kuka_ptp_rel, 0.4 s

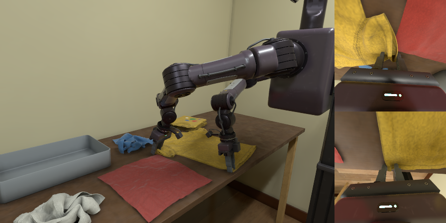R joints 71 -20 -109 79 -74 -4 0, 224 155 816, -20 -4 -98, 17 -99 0, 22. L joints 71 49 -97 85 -52 -24 130, 565 283 817, 33 6 -94, -17 99 0, 32. Torso joints 770. Base. Camera -195 935 1271, 70 -67 -25, -69 -73 2

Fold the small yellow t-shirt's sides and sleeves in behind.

R: PTP_REL {A1 0.06, A2 1.10, A3 0.15, A4 1.33, A5 0.23, A6 -0.50, A7 0.49}
R: GRIP(12.1)
L: PTP_REL {A1 -0.10, A2 -0.54, A3 0.16, A4 -0.32, A5 -0.20, A6 0.02, A7 0.25}
L: GRIP(18.6)
